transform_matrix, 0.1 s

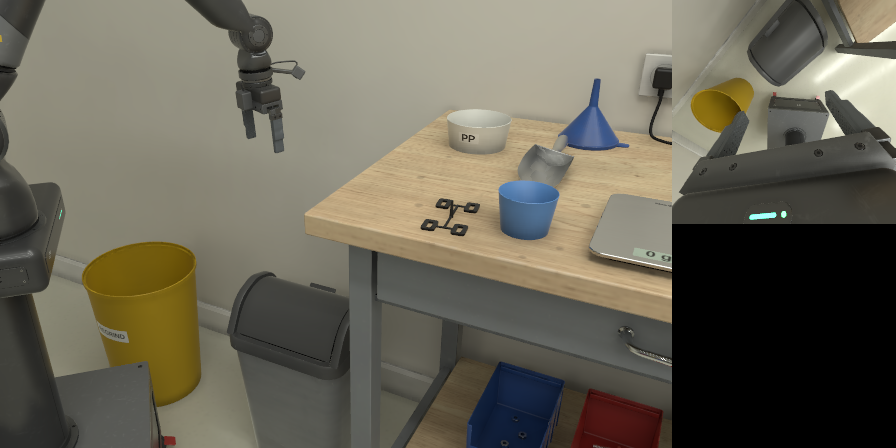R 574 130 888, 6 2 -100, 33 -94 0, 110. Camera 377 -1177 1325, 23 87 -44, 96 -27 -2
matrix: 0.941 0.335 0.057 0.574 0.334 -0.942 0.016 0.130 0.059 0.004 -0.998 0.888; gripper: 0.110

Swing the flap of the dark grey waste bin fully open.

matrix: 0.911 0.407 0.070 0.576 0.406 -0.913 0.030 0.120 0.076 0.001 -0.997 0.836
